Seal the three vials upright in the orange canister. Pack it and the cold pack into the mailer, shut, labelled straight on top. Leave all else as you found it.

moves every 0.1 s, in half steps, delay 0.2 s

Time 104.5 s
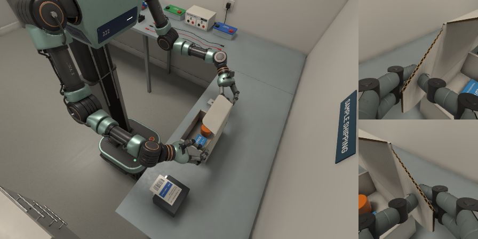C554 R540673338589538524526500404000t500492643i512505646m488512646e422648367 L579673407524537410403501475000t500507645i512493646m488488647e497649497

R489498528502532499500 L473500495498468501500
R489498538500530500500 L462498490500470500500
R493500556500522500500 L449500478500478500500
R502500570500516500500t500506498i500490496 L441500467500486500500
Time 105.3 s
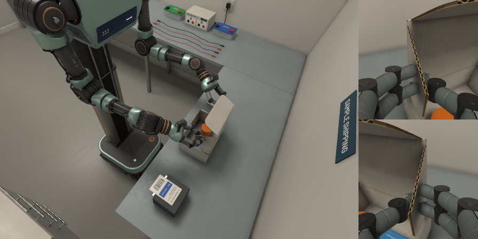C554 R538673353593537493493500400000t500491645i512508646m488507644e415654397 L566673401551537423417500445000t500508646i512490646m488493645e468654487

Ri500486495m500502501 L491502493500504500500
Rm500497499
R503500508
R501504508 L493502494
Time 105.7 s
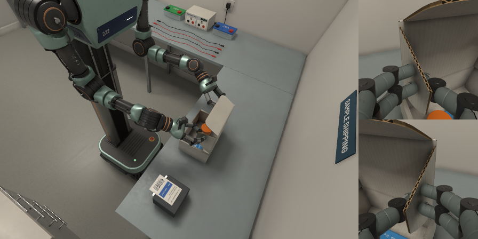C554 R539673355593537492491500400001t500490645i512511647m488507644e416654401 L564673399552537423417500444000t500508646i512488647m488493646e465654484

R487514516 L480514503
R470530524 L464530513501504502500
R457546527 L455546521501502502500i500514495
R456556525 L456556525
R464554518501498502500 L465554521503500501500
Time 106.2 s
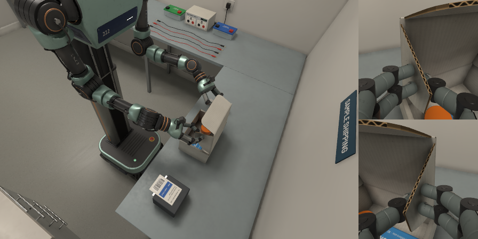C554 R536675357593536492491500400001t500490645i512511647m488506644e413654403 L561675401553536423418500443000t500508646i512488647m488492646e461654486

R476544511501500502500 L478544515
R489524506i500486494 L488526507i500515494
R496512506
hold
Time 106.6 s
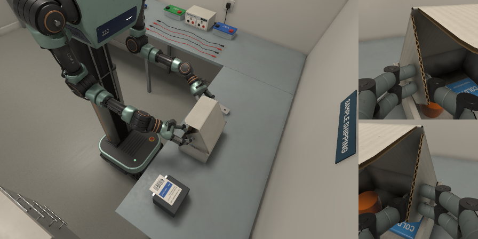C554 R528685360593536491490500400000t500490645i512508646m488506644e406654406 L555685406554536424419500442000t500508646i512490646m488492646e455653490

Ri500488495m500499500
R499504503t500508496i500491497
Rt500503499i500497499m500499500
R497502503t500499500i500501500m500501500
R497502503499498503500t500498500i500502500m500503500
R493500505t500497500i500503500m500504500
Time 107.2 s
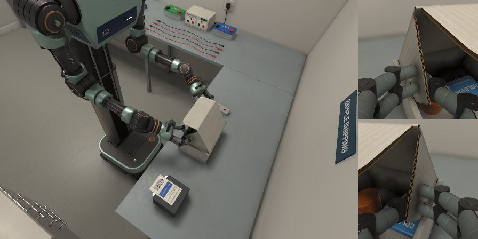C554 R528686360593536491490500400000t500489645i512508646m488506644e406654406 L554686406554536424418500442000t500508646i512491646m488493646e455653490

R476496515t500496500i500504500m500505500
R455490521500496500500t500488500i500514500m500514502
R436468494498496501500t500481500i500521500m500523502
R426444461494494500500t500475500i500527500m500529502
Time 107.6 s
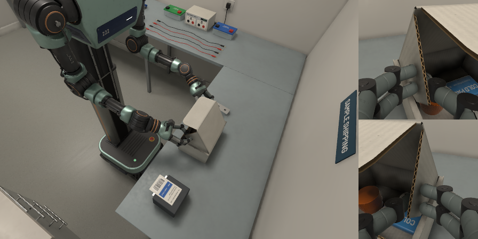C554 R525686362592538492491500400007t500486646i512511646m488509644e404654407 L555686406554536424418500442000t500508646i512491646m488493646e455653490

R436414464479488501500t500476499i500525500m500527501
R453392488463482503500
R465376509452478503500t500492500 Lt500486493i500512496m500504498
R473378519450476504500t500497500i500504500
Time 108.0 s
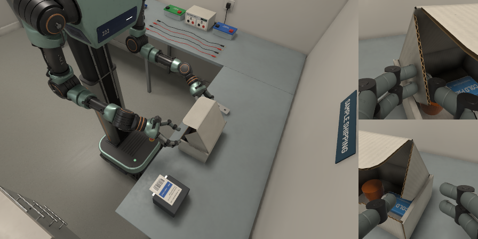C554 R511675357592538494497493400059t500461646i512537647m488537647e388652400 L554686406554536424418500442000t500508646i512491646m488493646e455653490

R482376521453470505500
R494380519458466507500
R528412511479464512500
R562442507501460519500 Li500513495
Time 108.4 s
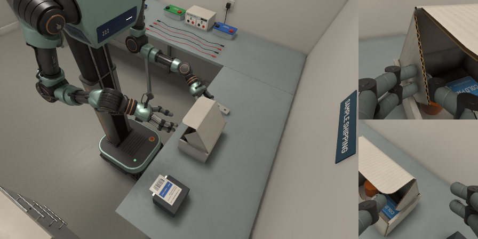C554 R505649360592540498516459410076t500453645i512546646m488546646e382651391 L554686406554536424418500442000t500508646i512491646m488493646e455653490

R586468502517460523500
R591482503524464525500
R591484503525464527500
R589486503526466529500
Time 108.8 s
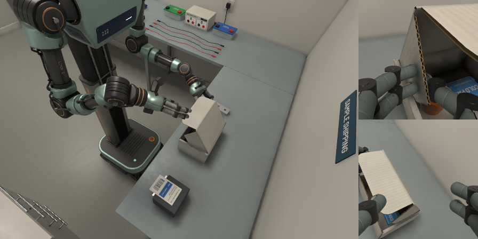C554 R516635362584550521544459420076t500453645i512546647m488546646e407652374 L554686406554537424418500442000t500508646i512491646m488493646e455653490

R582488502526472529500
R575492502525476527500
R562512505523478528500
R542548510523482528500
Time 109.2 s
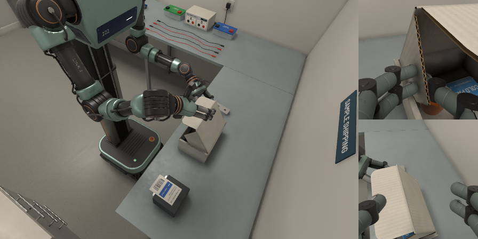C554 R533633363566558547567483428076t500453645i512546647m488546646e440642367 L554686406554537424418500442000t500508646i512491646m488493646e454653490

R511582513520492525500
R481608513514502520500 Lt500486492m500503499
R464608513509506514500
R466596513506506511500
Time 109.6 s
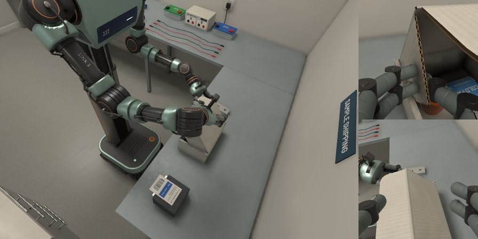C554 R544640365545559567578510439076t500453645i512546647m488546646e453633364 L554686406554537424418500442000t500508646i512491646m488493646e454653490

R476578509
R486554507501502502500 Li500511496
R489534506
R496512501 Li500512495
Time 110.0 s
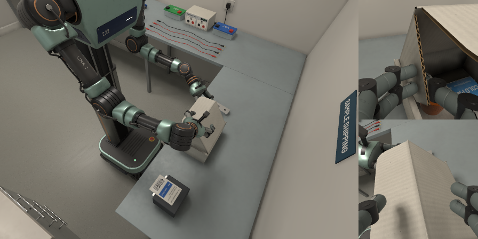C554 R538663367541559570575522437076t500453645i512546647m488546646e446639368 L554686406554537424418500442000t500508646i512491646m488493646e454653490

R498502501
hold
hold
R495500504499500498500t500505500i500495500m500495500
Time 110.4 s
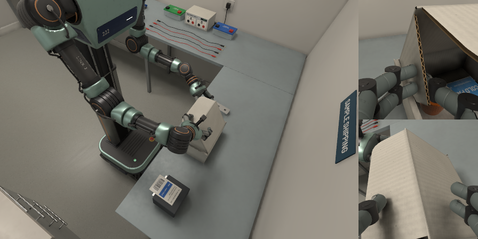C554 R536668368541559570574522437076t500453645i512546647m488546646e444641369 L554686406554537424418500442000t500508646i512491646m488493646e454653490

R493504505496500495500
R496510506492494484500t500505500i500495500m500495500
R501514504486490473500t500505500i500495500m500495500
R507516502486488473500t500501500i500499500m500499500
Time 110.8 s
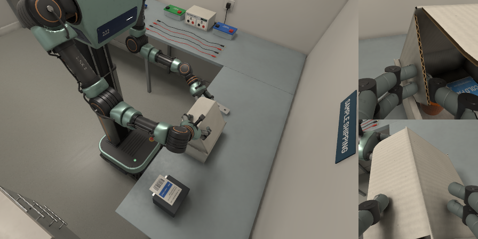C554 R536669368543559569575519437069t500456645i512542646m488542646e443641369 L554686406554537424418500442000t500508646i512491646m488493646e454653490

R507514502490490480500t500505500i500497500m500497500
R504506500494494489500t500507500i500495500m500495500
Rt500506500
R500498500499500498500t500506500i500495500m500495500
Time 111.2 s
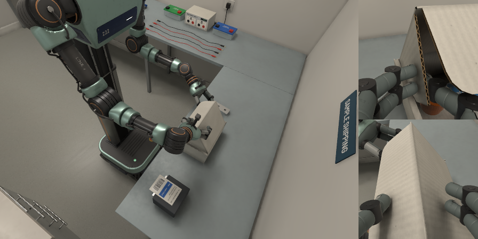C554 R537672369547557568582501442063t500459645i512539647m488539646e442643370 L554686406554537424418500442000t500508646i512491646m488493646e455653490

Rt500501500i500501500m500501500
Rm500502500
Rm500503500 Lt500489495i500509497m500502500
Rm500502500 Lt500496498i500503499m500501500
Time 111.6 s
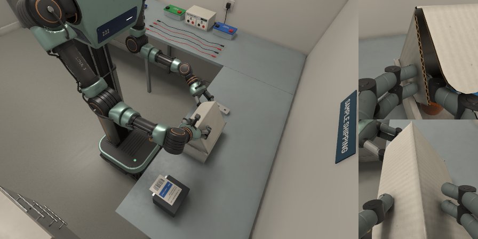C554 R537672369547557567582500443058t500461646i512536647m488536646e442643370 L554686406554537424418500442000t500508646i512491646m488493646e455653490

Rm500501500 L496504501t500501500i500499500m500499500
L494504502t500502500i500498500m500498500
Rt500502500 L491502503t500503500i500497500m500496500
L477496513500506500500t500504500i500496500m500495500
L465490526500512500500t500508499i500492500m500493500
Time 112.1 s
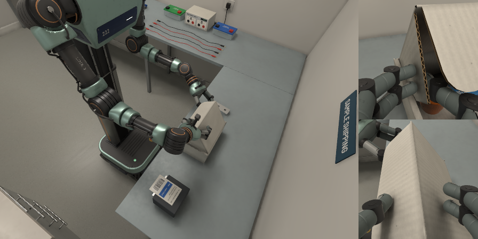C554 R537672368547557567582500442060t500460646i512537647m488538646e442643370 L554686407553537424418500443003t500510646i512489646m488492646e454653491

L475478552500512500500t500506499
L494466570500508500500i500497501
Rt500502499 L508466563t500501500i500501500
L511474547500502500500i500502500
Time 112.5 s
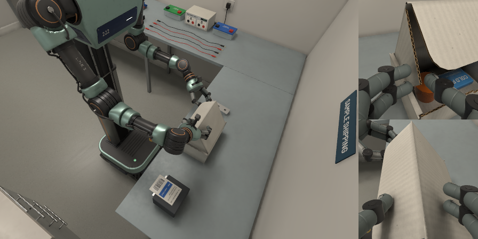C554 R537672368547557567582500442060t500461646i512537647m488538646e442643370 L549684412549538421415500448016t500517645i512483646m488485646e452653498

L506486523i500501500m500499500
hold
Rt500502500
L500498500
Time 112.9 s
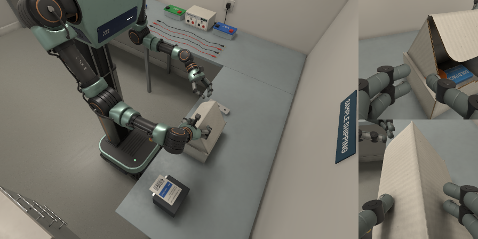C554 R537672369547557567582500443059t500461645i512537647m488538646e442643370 L551679423547538420414500449017t500518645i512483646m488484646e455652511

Rt500502501
R499500503499500498500t500500501i500496500m500496500 L500494500
R501504502495498491500i500488500m500488500 L500474494504506494500
R501508502490498485500i500488500m500488500 L500448487508514488500
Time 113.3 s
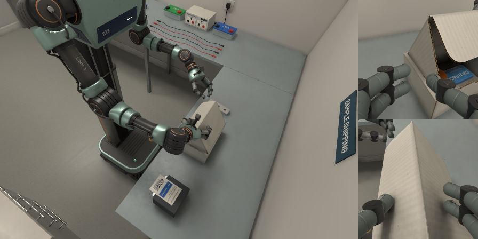C554 R537672369547557567582500442059t500462645i512537647m488538646e442643370 L551679423547538420414500449018t500518645i512483646m488483646e456652511

R501510502489498481500t500503500i500499500m500499500 L503418480513520484500
R501508504489496481500t500511498i500500499m500500499 L505400473516526486500
R503506501489496481500t500517496i500497498m500497498 L509410456515530499500
R503508501489498481500t500516497i500493498m500491498 L514436439513534517500
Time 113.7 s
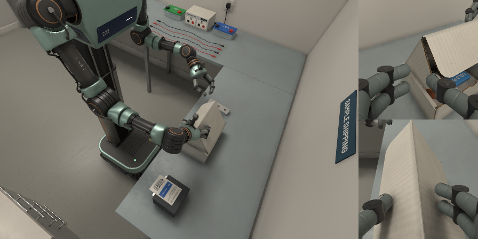C554 R538673368552556565582489444051t500461646i512528647m488531647e439644372 L551669420543539418410509457018t500518645i512483646m488483646e459653510

R504508499489498481500t500513497i500490498m500484497 L516466428509532531500
R502506499489498483500t500511498i500492499m500483497 L515486426510530539500
R500504500491498486500t500511498i500492499m500484497 L513496427510528543500
R497506503493498488500t500511498i500493499m500485497 L512496429510526543500
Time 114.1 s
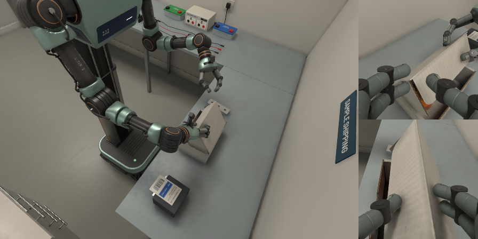C554 R539674368558554561581473447037t500473644i512524645m488530646e437646373 L553655408520549415402504480018t500518645i512483646m488483646e478654497

R489512506492498484500t500511498i500493499 L512498429512524545500
R483518511489498481500i500493499m500487498 L512504429515522546500
R479522512489500481500t500507499i500495499m500492499 L510516441513514542500
R481522511489500481500t500502500i500499500m500495500 L510530452515504539500
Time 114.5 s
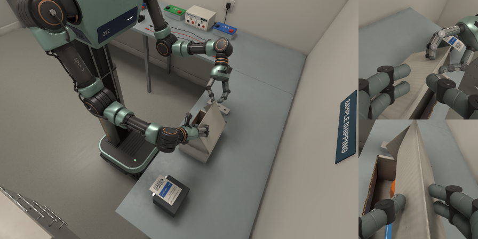C554 R539675368563551559578461451026t500478644i512519644m488524645e433648375 L556655392486556419404472498018t500518645i512483646m488483646e499646478

R481522511489500481500t500499500i500502500m500498500 L504542460516500537500
R481526513488500479500t500498500i500503501m500499500 L491558482511500524500
R483530513487500475500i500502501 L475576507505500507500
R485528510487500477500t500499501i500502501m500499500 L476574515
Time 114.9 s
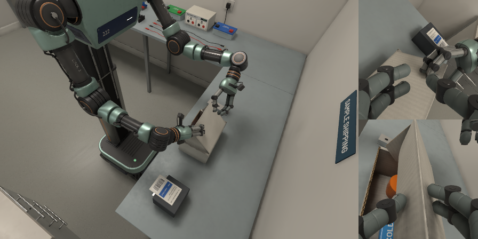C554 R535680370570546554570445455027t500477645i512519645m488524646e426651380 L557661380463557427417444499018t500518645i512483646m488483646e512633466

R486524509489500481500t500499501i500502501 L486558509
R492520507490500485500 L494544507493500488500
R497514503494500489500t500499500i500501500 L494536507487500475500
R499506503i500501500 L491526505485500471500
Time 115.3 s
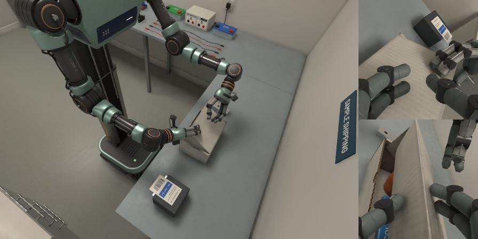C554 R533684372577539551561432460031t500475645i512521646m488526647e419653383 L554674381461557428419442499018t500518645i512483646m488483646e510635467

Rm500498500 L491518505487500477500
Rt500501500m500496499 L493510505491500486500
Rt500503499i500498499m500493498
Rt500504499i500497499m500492498
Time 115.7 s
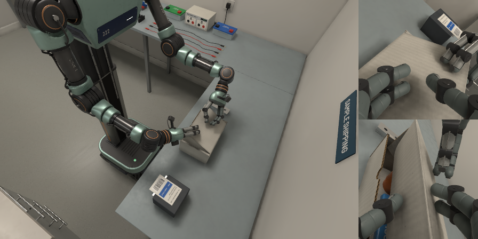C554 R532687372579536549557427463034t500473645i512522646m488527647e418653384 L553682382469556423411455503018t500518645i512483646m488483646e503641470

L500498500
Rt500504499 Lm500500501
Rt500505499m500492498 L498498501
Rt500503500m500494499
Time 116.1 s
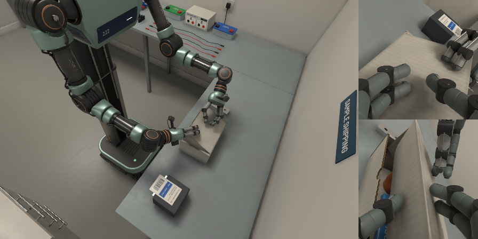C554 R532687372579536549557427463032t500474645i512521646m488526647e418653384 L552683382472555421409459504018t500518645i512483646m488483646e502642471

Rt500501500i500499500m500498500 L500504500498498494500
R496494501t500499500i500501500m500501500 L502508499494498489500
R484480508t500498500i500503500m500502500 L500510500493498486500m500499500
R471462509t500497500i500504500m500504500 L495514504492498484500
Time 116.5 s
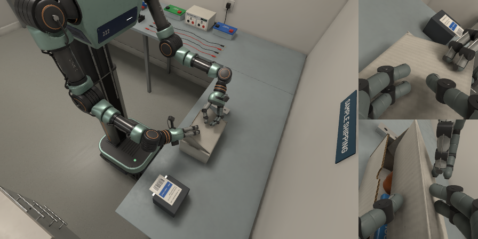C554 R532687372579536549557427463032t500474645i512521646m488526647e418653384 L553683382473555421408460504017t500518645i512483646m488484647e501642471

R455452489t500497500i500505500m500505500 L489522506489500481500m500496501
R443452466t500495500i500509501m500506500 L489526506487500475500m500494501
R449460461i500509501m500504500 L489528506484500470500m500493502
R463472469 L489530506481500466500
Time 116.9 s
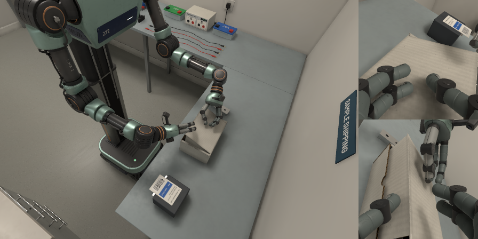C554 R526680372579537549557427463040t500470645i512524646m488529647e412654384 L552686382480552417404472506016t500518645i512483646m488487645e497645473

R482486485 L489530506482500468500m500493502
R495494498t500499500 L492528507485500471500m500493502
L496522506488500479500
L498518505492500484500m500494502
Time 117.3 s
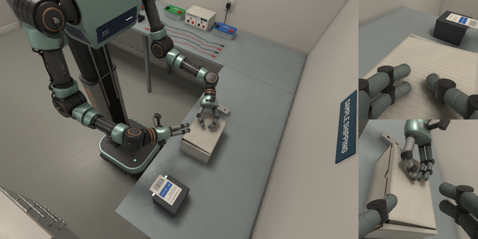C554 R518674366579536549557427463049t500466645i512533647m488533647e403653377 L550691383492543410400498508017t500518645i512483646m488484646e490649477

hold
Lm500495502
L499504503500500500500
hold
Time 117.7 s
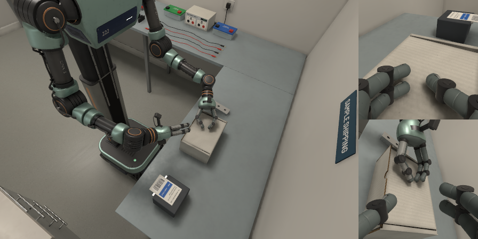C554 R518674366579536549557427463050t500466645i512533647m488533647e403653377 L550694383496539408401508508018t500518645i512483646m488483646e488650478

Lm500495502
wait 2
Lm500496502
R502500499
hold
Lm500496502
hold
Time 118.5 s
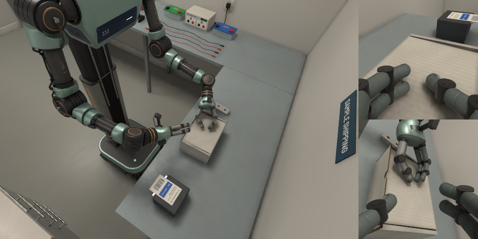C554 R518674366579536549557427463050t500466645i512533647m488533647e404653377 L550694384496539408401508508018t500518645i512483646m488483647e488650479

hold
R484506487494508500500t500508500i500492500m500491500 L499480503
R470518471485516501500t500512500i500488500m500488500 L498458511503496501500
R453528453480526503500t500503500i500499500m500499500 L494448543506482504500m500501500
R442534442475534503500t500505499i500496499m500496499 L489458581512470508500m500503498
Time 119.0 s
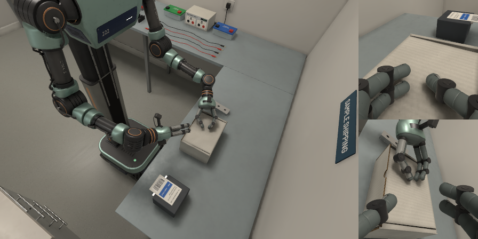C554 R519675365579536549557427463050t500466645i512533647m488533647e402653377 L550693384496539408401508508018t500518645i512483646m488482647e487650479

R437538438471538502500t500503500i500496500m500496500 L490470606514460510500
R437540438469540503500t500505499i500495499m500495499 L491478614517456511500m500502499
R440542435470540505500t500509497i500493498m500493498 L494484615517454511500
R441542432470540505500t500501500i500498500m500498500 L497486612517454511500
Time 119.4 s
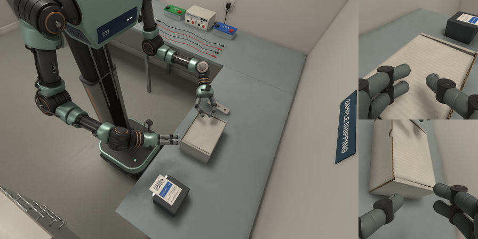C554 R507683352587545521550421464032t500475645i512525646m488524646e386650377 L550684398512546412401503489018t500518645i512483646m488482647e474654490

R440546430470540505500t500502500i500498500m500498500 L496488615519454512500
R442544436471538502500t500497502i500501501m500501501 L495486608517456511500
R451536448475532503500t500503500i500498500m500498500 L495488589514464508500
R462526461482526503500t500498501i500501501m500501501 L496490570511472507500
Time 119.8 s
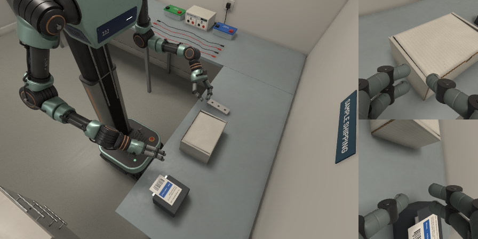C554 R494692336586549485543415469023t500480644i512520646m488520646e374646380 L549682423535559427410499456018t500518645i512483646m488483647e462654508

R467524463484524502500 L499492560511476507500
R472522465485520501500 L498494552508478505500
R474520471486518503500 L498496546508482504500
R483512483 L498496530505488502500
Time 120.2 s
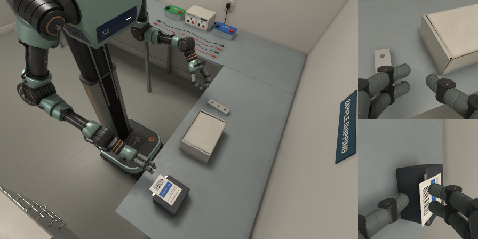C554 R486698327581546464539412473023t500480645i512520646m488520646e372646384 L548680439545567441421499439018t500518645i512483646m488483647e458651519

R492506495496506501500
R499500498
hold
hold
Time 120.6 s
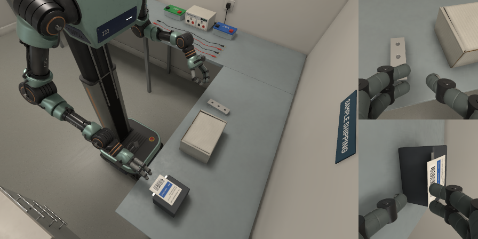C554 R481701322576544452537410476026t500478645i512521647m488521647e372646386 L548679447550570449429500430018t500518645i512483646m488483647e457649524

hold
L498500501
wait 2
R512498493t500501500i500498500m500498500 L499500503
R526500484t500502499m500498499
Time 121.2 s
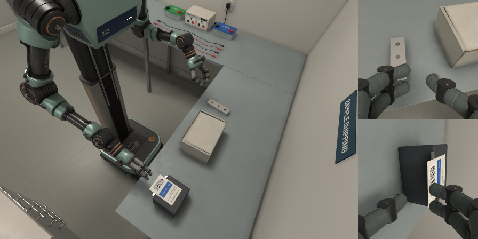C554 R481701321576544451537410476026t500478645i512521647m488521647e373646386 L548679447550571449429500430018t500518645i512483646m488483647e457649524

R537500478t500507498i500495498m500494498 L500500500
R538500477t500501500i500499500m500499500
R535500479t500505499i500495499m500496499
R524500485t500499501i500500501m500501501
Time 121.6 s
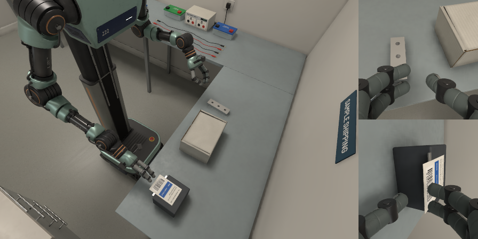C554 R486702319576544451537410476021t500480645i512519646m488518646e377648385 L548679447550571449428500430018t500518645i512483646m488483647e457649524

R512498491t500503499i500497499m500497499
Rt500499501i500502501m500501501
Rt500499501
hold
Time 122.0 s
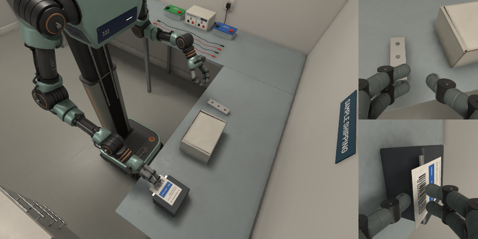C554 R492702315576544451537410476017t500482645i512516646m488517646e383650382 L549680447550571449428500430018t500518645i512483646m488483647e457649524

hold
hold
Rt500505500i500494500m500495500 L502498489497510499500t500495500i500504500m500505500
L504500475496522500500
Rt500505500i500494500m500495500 L509500460494534500500t500495500i500505500m500506500
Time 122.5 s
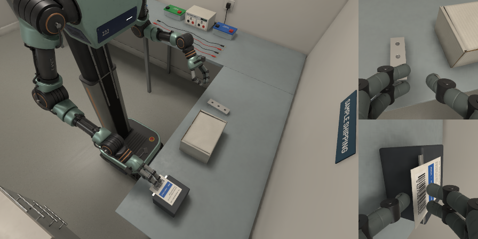C554 R492702315576544452537410476019t500481645i512518647m488517647e383650382 L549680447550571449428500430018t500518645i512483646m488483647e457649524

Rt500505500i500494500m500495500 L511500449491544499500t500496500i500505500m500504500
Rt500505500i500494500m500495500 L513500444489550498500t500498499i500502499m500503499
Rt500505500i500494500m500495500 L513500442489552498500t500493498i500505499m500506498
Rt500505500i500495500m500494500 L514500439489552498500t500499500i500501500m500502500
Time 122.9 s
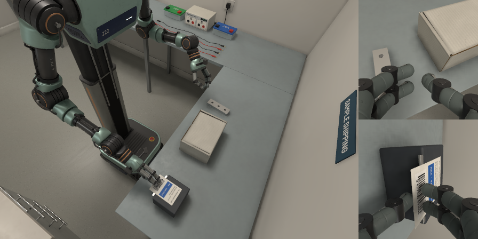C554 R492702315576544451537410476007t500487645i512511647m488512647e383650382 L550680438537568436414498448007t500512645i512488646m488488647e466650523

Rt500502499i500497499m500498499 L513500438489552500500t500496499i500503499m500504499
Rt500507496i500494496m500495497 L513498438487552500500t500503501i500499501m500498501
R497500503t500511494i500490495m500492496 L514498439489552498500
R480498514t500512494i500489495m500491496 L513500438489552498500i500499501
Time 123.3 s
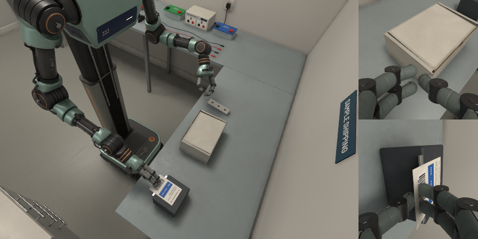C554 R492702315576544451537410476000t500490646i512508648m488508647e383650382 L552680425509562422401496485000t500509644i512491646m488492646e481652513

R457494529 L511500438489550498500
R432478542t500511494m500490496 L509498443489548498500
R429448544t500511495 L507496450490544497500
R454412530m500492496 L505496462493534498500
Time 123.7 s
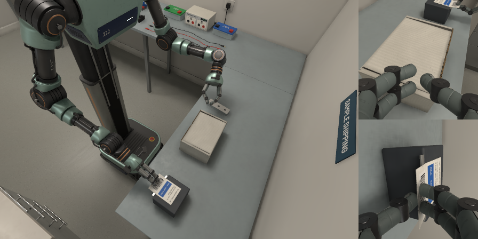C554 R489701317576544452537410476000t500493645i512507647m488507646e379649384 L555681410479554419403497523004t500511645i512490647m488490647e497649496

R492388514502496499500 L505500473497520499500
R526392518511488500500 L505502485499510498500
R547412534520480503500
R560438548525472505500 L499500503500500500500
